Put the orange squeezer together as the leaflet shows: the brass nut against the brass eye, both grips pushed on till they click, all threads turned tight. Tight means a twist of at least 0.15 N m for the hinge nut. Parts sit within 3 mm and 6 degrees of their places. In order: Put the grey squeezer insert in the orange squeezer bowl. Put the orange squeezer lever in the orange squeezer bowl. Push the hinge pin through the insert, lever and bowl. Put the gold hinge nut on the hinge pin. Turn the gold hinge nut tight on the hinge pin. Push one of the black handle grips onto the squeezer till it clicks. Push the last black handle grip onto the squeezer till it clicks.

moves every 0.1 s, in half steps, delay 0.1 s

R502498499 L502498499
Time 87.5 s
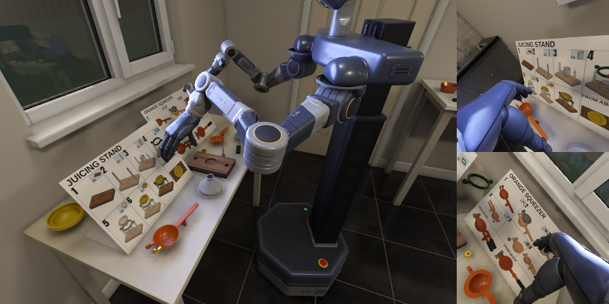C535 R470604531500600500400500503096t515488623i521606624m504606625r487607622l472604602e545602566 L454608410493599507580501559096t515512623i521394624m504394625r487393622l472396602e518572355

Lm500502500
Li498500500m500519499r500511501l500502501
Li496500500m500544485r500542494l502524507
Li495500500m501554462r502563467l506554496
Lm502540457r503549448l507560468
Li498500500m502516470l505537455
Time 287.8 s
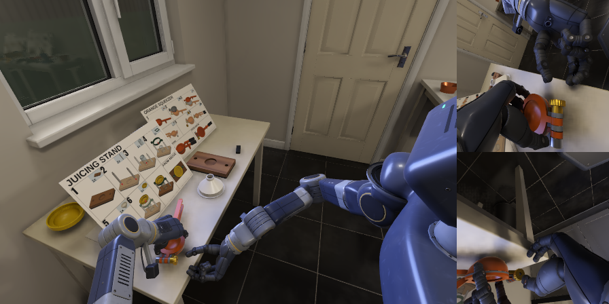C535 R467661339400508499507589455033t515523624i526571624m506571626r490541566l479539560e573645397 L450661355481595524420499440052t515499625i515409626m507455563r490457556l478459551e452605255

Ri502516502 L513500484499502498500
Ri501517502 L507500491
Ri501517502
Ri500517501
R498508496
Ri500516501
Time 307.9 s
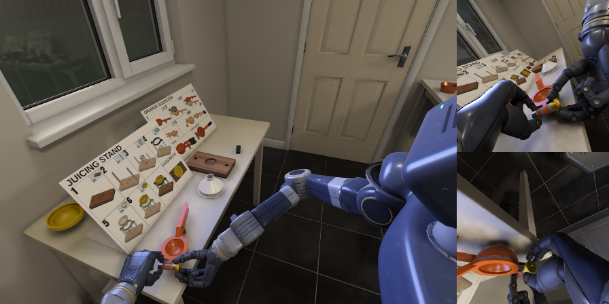C535 R460660335401513501512592462020t515528625i524563626m506563626r490540566l478539559e558639396 L446658336515586549497550413004t516467624i517440625m507455562r490457556l478458551e465623218

Rt502524492i499492497m500492496r500500497
Rt503528490i498489496m499489495r500500497l501500497
Rt503529488i498487495m499488494r500500497
Ri498486495m499487494r500500497l500500498
Rt502528489i498487495m500488495r500500497l500500498
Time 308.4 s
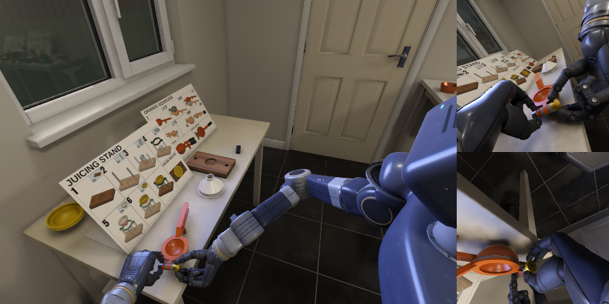C535 R460660335401513501511592462016t516531624i524562625m505562624r490540562l479539556e558639396 L446658336515586549497550413004t516467624i517441625m507455562r490457556l478458551e465623218

R504502498497500499500t502527490r500500497l500501498
R504500498489500500500t502526490i498488496m500489496l500501498
R504500500483500501500t502525491i498489496m500490496r500501497l500501498
R504500498487500501500t502523492i498490497m500491496l500501498
Rt502522492l500501498
Rt503521493i498491497m500491496r499501499
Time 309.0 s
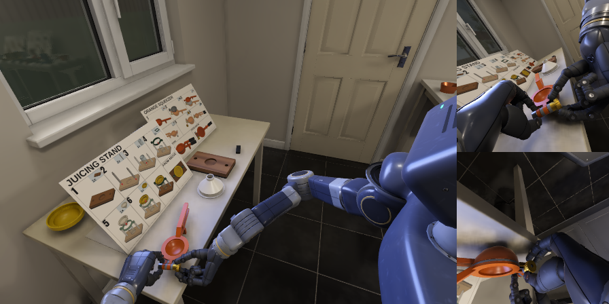C535 R460660335401512501510588455016t514531624i524562625m506562625r490541558l479541552e561640396 L446658336515586549497550413004t516467624i517441625m507455562r490457556l478458551e465623218

Rt503520493l500501499 Lt506471487
Rt503520494m499492497r500501499
R502500499489500500500m499492497r500501499
R503500501483500501500i498492498r500501499
R503500501487498501500
R502500499
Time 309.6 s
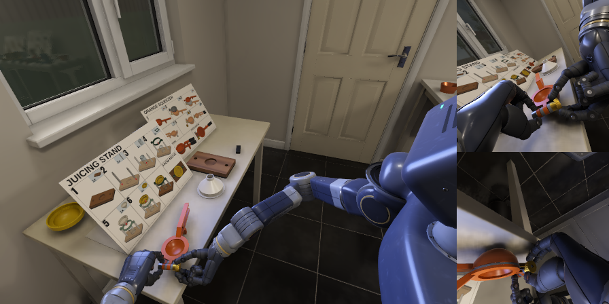C535 R460660336401512500510585448016t513530624i523561625m506563625r490543556l478542551e563642396 L446658336515586549497550413004t516467624i517441625m507455562r490457556l478458551e465623218

Rt505519494
Rt505518495i499493498m500493497
R502500499498500501500t505517495i499494498
R502500499489500500500
R502500499483500501500t505516495
R502500499487500501500
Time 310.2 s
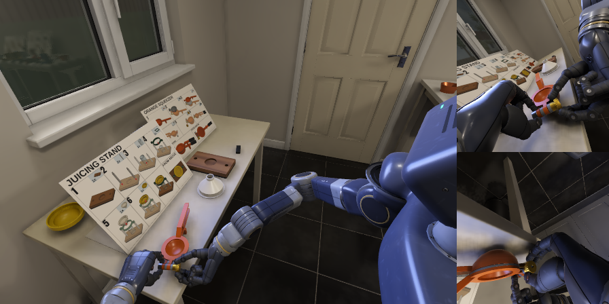C535 R460660335401511499510582444017t513530624i523561625m506563625r490543556l478542551e565642397 L446658336515586549497550413004t516467624i517441625m507455562r490457556l478458551e465623218

Rt506516495
Rt506517495
Rt507519495i499494498m500492497
R502498499498500501500t507520494i499493498
R502498499489500500500
R502500499481500501500t507519494
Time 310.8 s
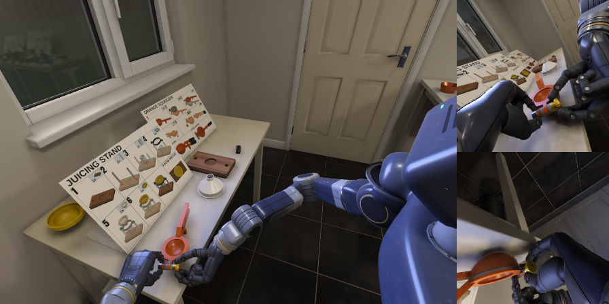C535 R460660335401511498510579439017t513530624i524561625m507563625r490543556l478542551e566643396 L446658336515586549497550413004t516467624i517441625m507455562r490457556l478458551e465623218

Rt507518494
R502500499496500500500
R502498499t507517495i498494498
hold
R502498499498500501500t508517495
R502500499489500500500
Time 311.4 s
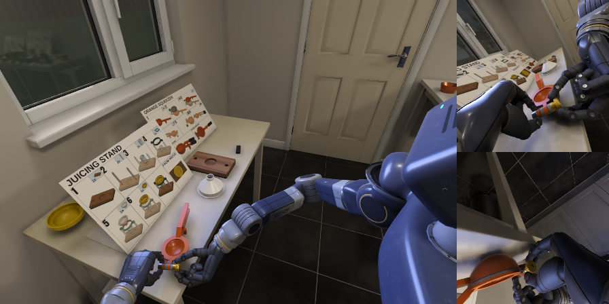C535 R460660336401511497510574433017t513530624i524561625m507563625r490543556l478542551e569644396 L446658336515586549497550413004t516467624i517441625m507455562r490457556l478458551e465623218

R502500499481500501500
R502500499486500502500
hold
R502498499
hold
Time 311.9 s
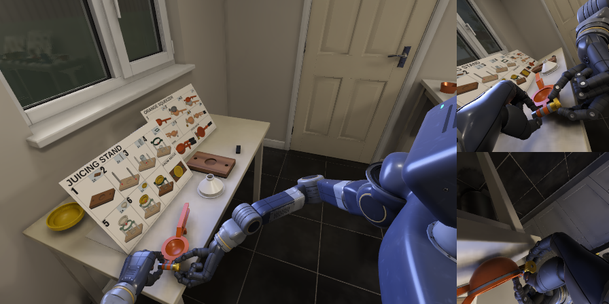C535 R460660335400509497509568427017t515530624i523561625m507563625r490543556l478542551e571645396 L446658336515586549497550413004t516467624i517441625m507455562r490457556l478458551e465623218

hold
R502500499489500500500
R502498499481500501500
R504498498t500517495i499493498m499491496
Rt499517494
Ri499494498
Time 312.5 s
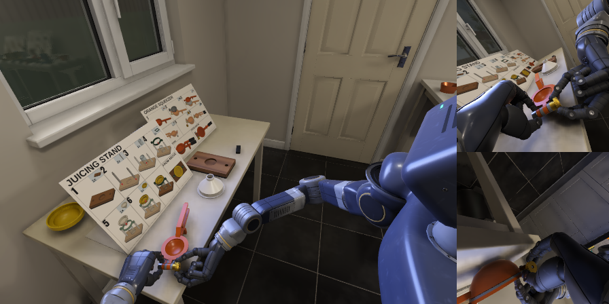C535 R460660336400509496508562422015t519531624i523560625m506563625r490543556l478542551e573646396 L445658336515586549497550413004t516467624i517441625m507455562r490457556l478458551e465623218

hold
Rt500513496i499496498m500493497
Rt500504499i500499499m500498499
Rt500499500i500501500m500501500
Rt500498500i500502500m500502500
R502498499498500501500t500497500i500503500m500503500
Rt500497500i500504500m500504500
Rt498496500i500507501m500504500r500500503l500498503
Rt497497500r500499504l500499503
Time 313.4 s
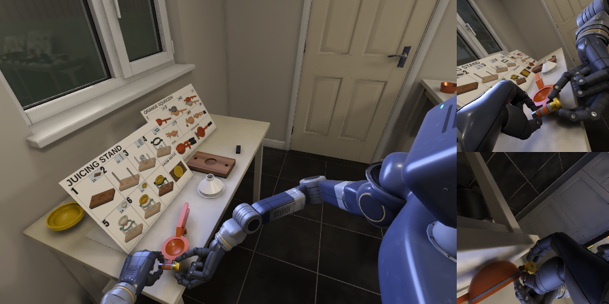C535 R460660335400508496508561421023t519527624i524564625m506567625r490543556l478542551e573646396 L446658336515586549497550413004t516467624i517441625m507455562r490457556l478458551e465623218

Rt497499500i500503500r500498507l501498506
Rt498500500r500499504l500499504
Rr500501504l500500503
Rr500500502l500500502
R502500499506500500500r500500502
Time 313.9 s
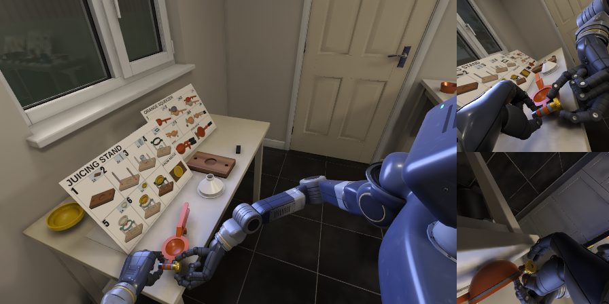C535 R460660335400509496508561421030t515524624i523569625m506569625r490541563l478540557e573646396 L446658336515586549497550413004t516467624i517441625m507455562r490457556l478458551e465623218

R503500497536498498500e471490499
R503500497565498495500r500499501l501500501
R502498499578500495500r500499501
R500498500576502496500r500499501
R501498502547502498500i501502501l500499501
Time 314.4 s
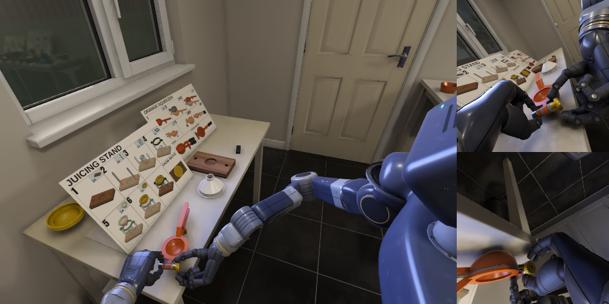C535 R460660335401512499511587453029t515524624i523568625m506569625r490540565l479540559e562641396 L446658336515586549497550413004t516467624i517440625m507455562r490457556l478458551e465623218

hold
R502502504502502499500
Rm501502501
Rm501503501
Rt500504500i500495500m501498501
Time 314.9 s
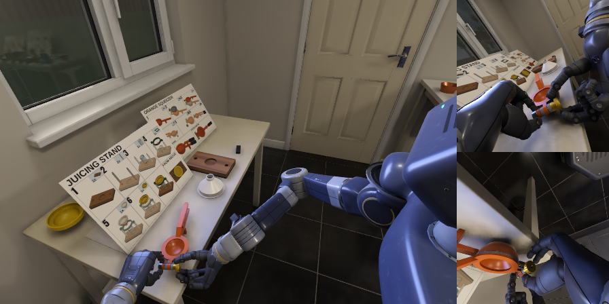C535 R460660335401513503512595472029t515524624i524569626m506567625r490540566l479539560e555637395 L446658336515586549497550413004t516467624i517440625m507455562r490457556l478458551e465623218

R503500501t500505500i500494500m500496500
R502500499500502500500t500505500i500493500m500495500
Rt500501500i500498500m500499500
Rt500508498i499496499m500497499r500500499l500501499
Rt502519494i498492497m500493497r500500497l501500497
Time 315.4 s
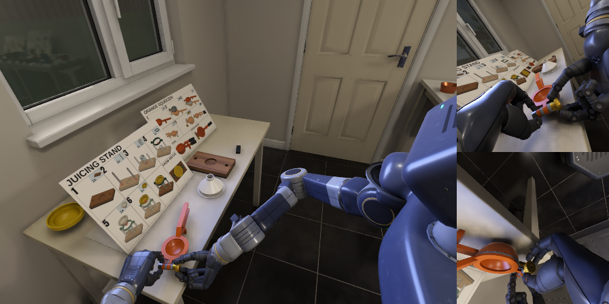C535 R460660335401513504512595472021t515527625i524563626m506564625r490540566l478539560e555637395 L446658336515586549497550413004t516467624i517440625m507455562r490457556l478458551e465623218

Rt503528489i498487495m499488494l501500497
Rr500500497l501501497
Rt503527490i498487495m499488495r500500497l501500497
Rr500500497l500500498
Rr500500497l500500498
R504502498496500500500t504525491i498489496m500489496r500501497l500500498
R504500498481500501500t504524492m500490496l500501498
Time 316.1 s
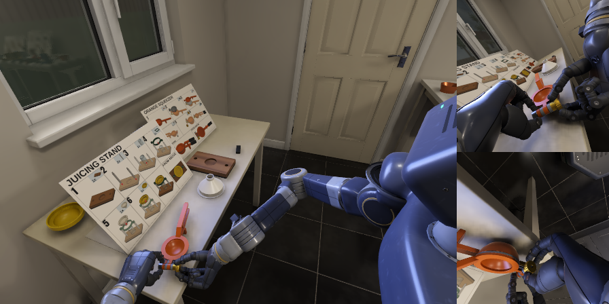C535 R460660335401513504512595472016t514530624i524561625m505561624r490540560l479539554e555637395 L446658336515586549497550413004t516467624i517441625m507455562r490457556l478458551e465623218

R504500498470500502500t504523492i498490497m500491496r500501498l500501498
R502500499477500501500t504522493
Rt505521493i498491497r499501499l500501499
Rt505520494m501492496l500501499
R504500498t505519494r500501499
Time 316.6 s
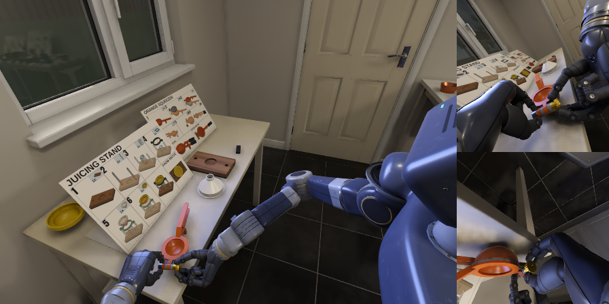C535 R460660335401513502511590457016t513530624i524561625m505562625r490541557l478541552e560640396 L446658336515586549497550413004t516467624i517441625m507455562r490457556l478458551e465623218

R504500498496498502500i498492497m500492497r500501499
R504500498484498502500r500502499
R504500498474500500500i498491497 Lt506471487
R502500499480500500500
R502500499492500501500t504521493i498491497m500491496
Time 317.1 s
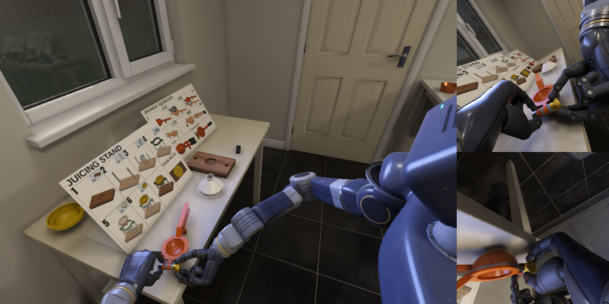C535 R460660335401512500510584447017t515530624i524561625m506562625r490543556l478542551e563642396 L446658336515586549497550413004t516467624i517441625m507455562r490457556l478458551e465623218

hold
Ri498491497
R502500499497500499500t504522493
R502500499487500501500
R502500499477500501500
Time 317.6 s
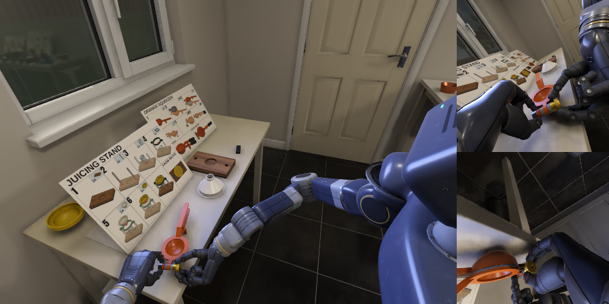C535 R460660335401512500510582444016t514530624i524561625m506562625r490543556l478542551e564643396 L446658336515586549497550413004t516467624i517441625m507455562r490457556l478458551e465623218

R504500498481500501500
hold
R502498499t506521493
hold
R502498499498500501500
R504500498486500502500
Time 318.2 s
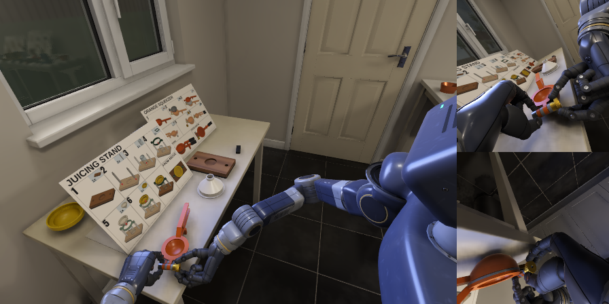C535 R460660335401511499509576435016t513530624i524560625m506562625r490543556l478542551e568644396 L446658336515586549497550413004t516467624i517441625m507455562r490457556l478458551e465623218

R504500498477498501500
R502498499483498501500t507520493
hold
hold
R502500499486500502500
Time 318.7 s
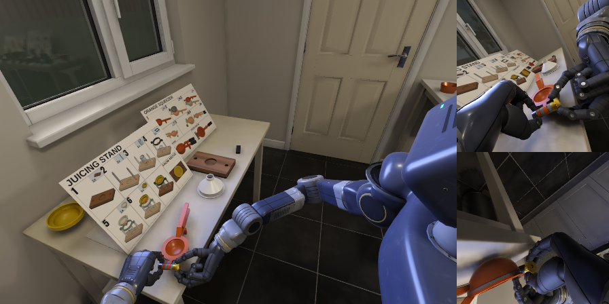C535 R460660335401510497509568427016t513530624i524560625m506562625r490543556l478542551e571645396 L446658336515586549497550413004t516467624i517441625m507455562r490457556l478458551e465623218

R502500499473500503500t508521493m499490495
R503498501481500501500
R502498499494500500500
Rt509522493i498491497m500489495
hold
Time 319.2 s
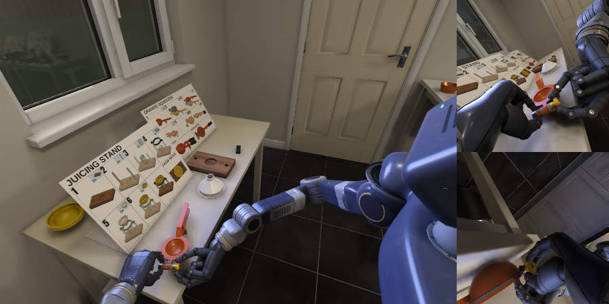C535 R460660335400508496508559419016t513530624i524560625m506562625r490543556l478542551e573646396 L446658336515586549497550413004t516467624i517441625m507455562r490457556l478458551e465623218

R504498498496500500500
R504500498486500502500
R502500499477500501500
R502498499481500501500
R502498499
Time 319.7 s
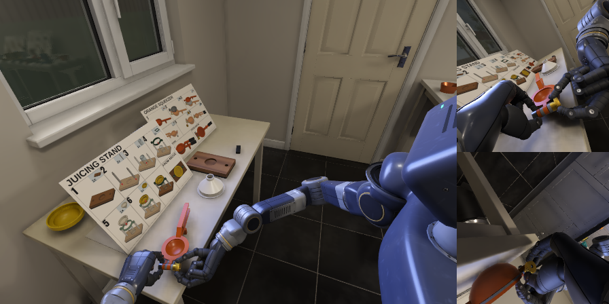C535 R460660335400508496507551414017t514530624i524561625m506562625r490543556l478542551e575647396 L446658336515586549497550413004t516467624i517441625m507455562r490457556l478458551e465623218

Rt502521493
hold
Rt500515495i499495498m499492496
Rt500505499i500498500m500497499
Rt500499500i500501500m500501500
Rt500498500i500502500m501502500
Rt500497500i500503500m500503500
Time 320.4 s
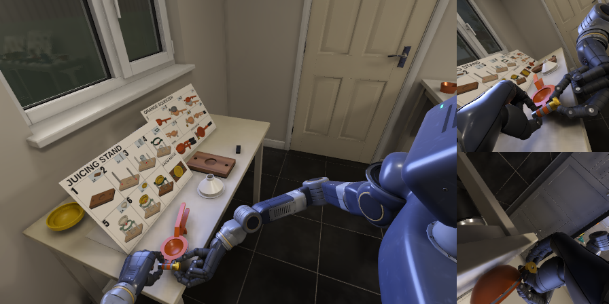C535 R460660335400507496507548413017t519529624i524560625m506563625r490543556l478542551e576648396 L445658336515586549497550413004t517467624i517441625m507455562r490457556l478458551e465623218

Rt500497500i500504500m500504500
Rt498496500i500507500m500504500r500498504l500500503
Rt496495500m500503500r500499503l500499503
Rt495495500r500498506l501498506
Rt496497500r500499504
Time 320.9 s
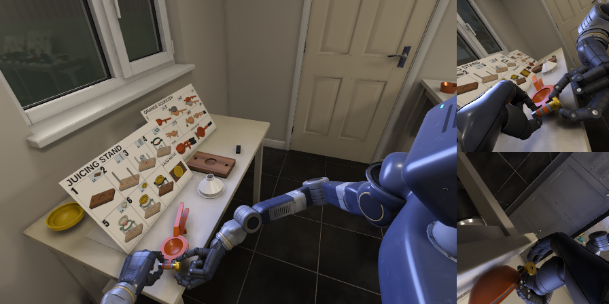C535 R460660335400507495507548412028t518525624i524568625m506568625r490542559l478541553e576648396 L446658336515586549497550413004t517467624i517441625m507455562r490457556l478458551e465623218

Rt499501500m500501500r500500504l500500503
Rr500500502l500500502
R502500499504500500500r500500502
R504500498529500497500
R503500497554498495500r500500502l501500501e457478507
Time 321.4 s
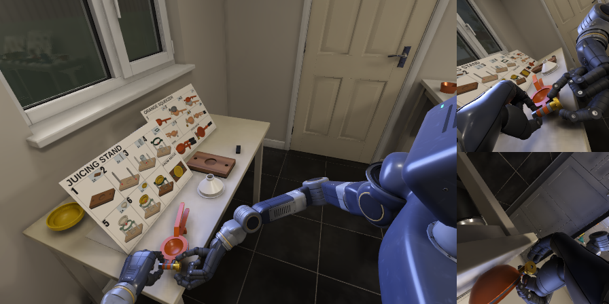C535 R460660335400507496507548413030t515524624i524569625m506569625r490541564l478540558e575647396 L446658336515586549497550413004t517467624i517441625m507455562r490457556l478458551e465623218

R502498499565500495500r500499501
R500498500566502496500r500499501
R500498500566500496500
R502498499561500496500
R503498501538502497500i501502501
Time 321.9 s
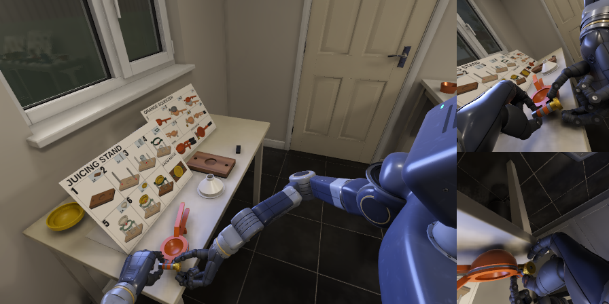C535 R460660335401512501511588454030t515524624i523568625m506570625r490540566l479539559e561640397 L446658336515586549497550413004t517467624i517440625m507455562r490457556l478458551e465623218

hold
R501502502502500499500
hold
Rt500504500i500495500m501498501
R503500501499500498500i500494500m500497501
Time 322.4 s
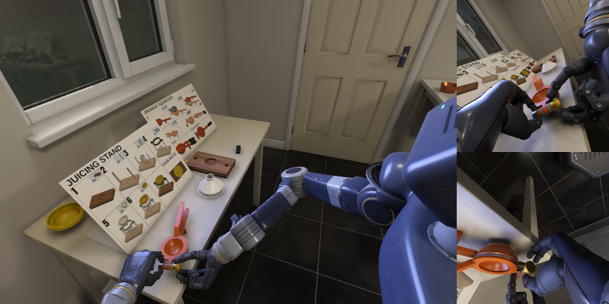C535 R460660335401514503512595470030t515524624i524569626m506568625r490540566l479539559e555636396 L446658336515586549497550413004t517467624i517440625m507455562r490457556l478458551e465623218

R503496501498498496500t500504500i500494499m500496500
Rt500499500i500494500m500495500
Ri500495500m500495500
Ri500495500m500495500
Ri499499500m500495500
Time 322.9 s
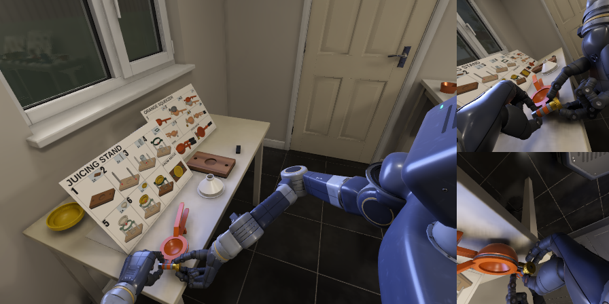C535 R460660335401516502514594469021t515525624i524560626m506561626r490540566l479539559e555635396 L445658336515586549497550413004t517467624i517440625m507455562r490457556l478458551e465623218

Rt501507499i499496499m500497499
Rt502520495i498491497m500493496r500500498l500500498
R502498499t503530489i497485494m499488493r500500497
Rt503532488i497484493m499486492r500500497l500500497
Ri497482493m499485493r500500497
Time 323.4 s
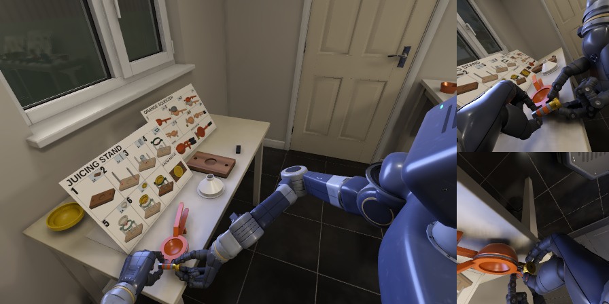C535 R460660335401515503514594469016t515528624i523559626m506559625r490540564l479540558e555635396 L446658336515586549497550413004t517467624i517441625m507455562r490457556l478458551e465623218

Rr500500497l501500498
R502500499497500499500t503531488r500500497l501501498
R502500499478500500500r500500497l500501498
R502500499456500503500
R503500501446502505500m499485492r500501497l500500498
R503498501450502504500
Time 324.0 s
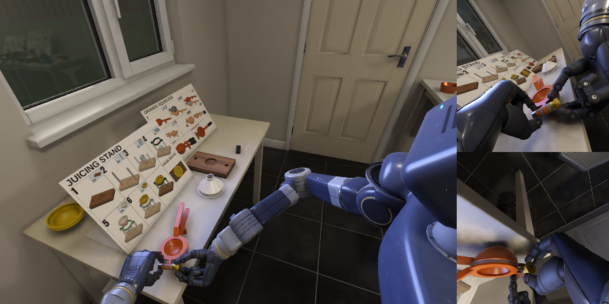C535 R460660335401515500513588454015t512528624i525557625m506559625r490540559l479540554e560639397 L445658336515586549497550413004t517467624i517441625m507455562r490457556l478458551e465623218

R503496501468500502500t510531488i496485494l500501498
R502498499
Rt512530488i496485493m501484492r499501499l500501499
hold
R502498499498500501500t513530488i495484492r500502499
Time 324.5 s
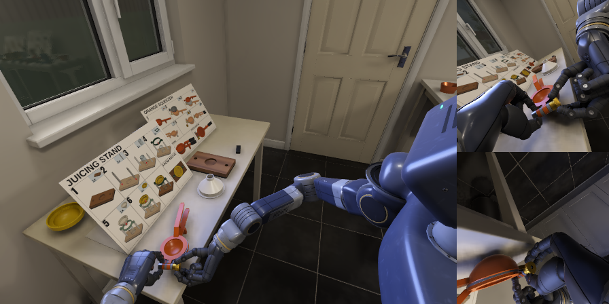C535 R460660335401513498511574434013t509529623i525557625m505559625r490541557l478541552e567643397 L446658336515586549497550413004t517467624i517441625m507455562r490457556l478458551e465623218

R503498501484500502500
R503500501472500501500
R503500501480500500500t513531488i495481492
R501500502492500501500
hold
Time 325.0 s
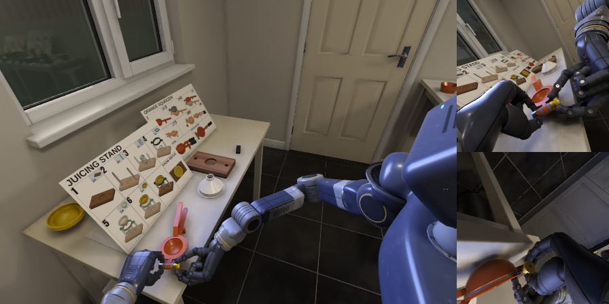C535 R460659335401512496511565425014t511529623i526558625m507558625r490543556l478542551e570645397 L446658336515586549497550413004t517467624i517440625m507455562r490457556l478458551e465623218

Rt513530488i492480491m498488494r499500500
Rt512531487i491479490m499492496
Rt508519494i496486495m500496498 Lt502482493i502518493
Rt500503500i507495499m501504502r501500500 Lt500497499i500503499
Rt494484504i507510503m501513504r501499502l500499502 Lt498510503i499490503m500500501r500500501l500500501
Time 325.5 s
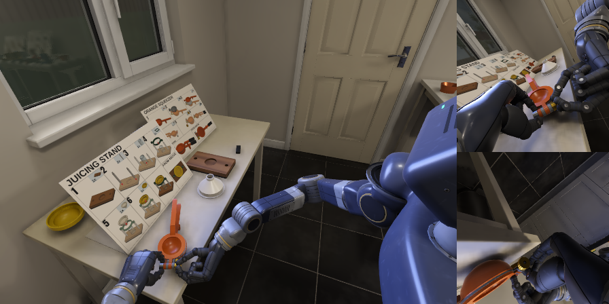C535 R460659335401511496510564424000t519543620i519551623m506547620r490543556l478542551e571645397 L446658336515586549497550413000t519459622i518449622m507455562r490457556l478458551e465623218

Rt495477504i504520502m501518504 Lt497519503i499481503m500501505r500500503l500501503
Rt499480501i500516500m500522502r500498506l500498505 Li498482502m500503506r500501504
Rt500489501i499515500l501498506 Lt498509500i498487500m500502508r501503507l501502506
Rt501496500i498508500m500509500r499499506l501499505 Li499492500m500500506r501503504l501502504
Rr499500504l500500502 Li499495500m500499505r500500502
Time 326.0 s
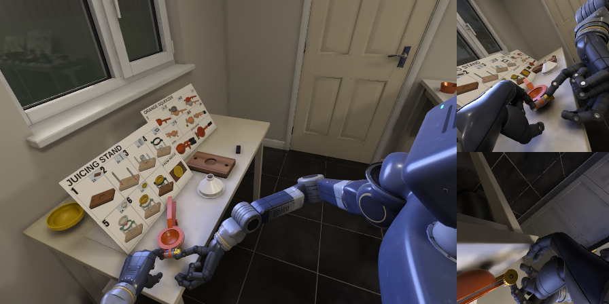C535 R460659335401511496510564424039t514518624i525572625m507573625r491541561l478539556e571645397 L446658336515586549497550413019t516477624i515430625m507457569r490459560l478460555e465623218

Rm500501501r500500502l500500501 Lr500500502l500500502
Rr500500502l500500501 Ll500500502
Li500502500r500500502
Lr500500502l500500501
Li500503500
Li500503500
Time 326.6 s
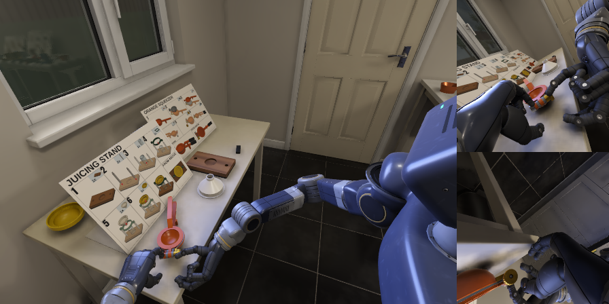C535 R460659335401511496510564424043t515517624i524576625m507576626r490540566l478539560e571645397 L446658336515586549497550413022t515478624i515426625m507456574r490460566l479461559e465623218

R508498499 Li501503500
R521498498 Li501503500
R532498498 L502496499i500503500
R536498498 L498486501i500503500e494488502
R530500498 L494474500e492480501
R515500500 L492464501i500499500e492478501
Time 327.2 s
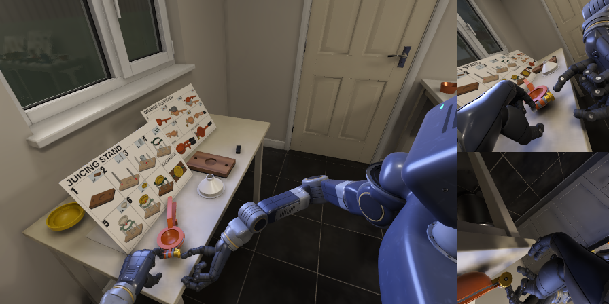C535 R466659335401511496510564424043t515517624i524576625m507576626r490540566l478539560e576646397 L445657336515586549497550413020t515478624i515429625m507456574r490460566l479461559e465622218

L492462501i500499500e492476501
L492468501
R502498499 L496476500
hold
L502496499
